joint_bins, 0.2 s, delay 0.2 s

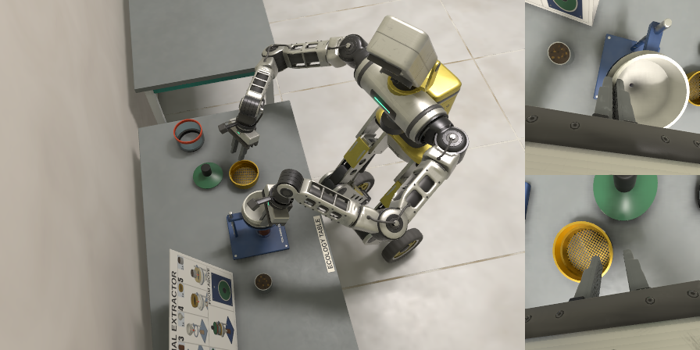R joints 55 49 -51 105 -122 87 34, 513 -234 80, 37 7 -93, 17 -98 0, 31. L joints 82 20 -63 77 -116 92 29, 590 84 190, 36 -12 -92, -34 -94 -1, 4. Torso joints 322. Base. Camera 839 631 1482, -22 -46 -86, -86 52 -6

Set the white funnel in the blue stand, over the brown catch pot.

128 128 128 128 128 128 128 72 126 128 127 128 127 126 128 0 128 128 128 128
